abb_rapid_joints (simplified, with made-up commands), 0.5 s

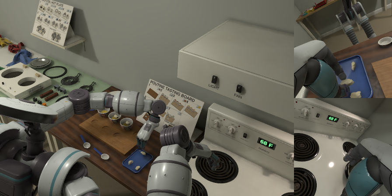R joints 109 122 -55 131 -100 92 -121, 340 -640 327, 0 0 -100, 63 -78 0, 119, tips 21 -14 152, 30 130 154, 6 130 155. L joints 115 -11 -92 64 123 -104 -104, 575 -276 92, 2 11 -99, 100 -6 1, 2, tips 21 -42 152, 24 -75 154, 9 -54 86. Torso joints 451. Camera -456 -780 1248, 74 34 -58, 41 -91 -1
T_ROB_R: MoveAbsJ [109.3,121.8,-54.6,131.3,-100.1,92.0,-120.8], v10, fine, tool0;
T_ROB_R: g_MoveTo 119.0;
T_ROB_R: Set_thumb [21.3,-13.6,151.9];
T_ROB_R: Set_index [29.9,129.6,153.6];
T_ROB_R: Set_middle [5.8,130.3,154.5];
T_ROB_L: MoveAbsJ [114.6,-10.6,-92.2,63.6,122.8,-104.1,-103.9], v10, fine, tool0;
T_ROB_L: g_MoveTo 2.1;
T_ROB_L: Set_thumb [21.2,-42.1,152.2];
T_ROB_L: Set_index [23.8,-74.9,154.4];
T_ROB_L: Set_middle [8.8,-54.4,85.5];
Set_torso [451.4];

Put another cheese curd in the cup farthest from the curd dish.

T_ROB_R: MoveAbsJ [109.2,121.8,-54.8,131.4,-100.2,92.0,-120.7], v10, fine, tool0;
T_ROB_R: Set_thumb [21.2,-13.5,151.9];
T_ROB_L: MoveAbsJ [117.8,0.9,-96.5,66.7,123.8,-108.4,-115.8], v400, fine, tool0;
T_ROB_L: g_MoveTo 0.9;
T_ROB_L: Set_thumb [21.2,-43.1,152.0];
T_ROB_L: Set_index [23.4,-74.5,153.8];
T_ROB_L: Set_middle [8.7,-54.5,85.5];
